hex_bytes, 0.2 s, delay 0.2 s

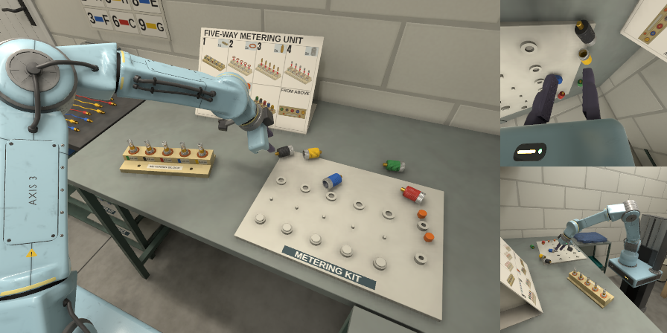R 24 471 592, 45 83 32, -5 -33 94, 36. Base. Camera 599, -4 70 71, 100 5 0

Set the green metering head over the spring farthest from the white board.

6FE7728948697C14CD806800800800
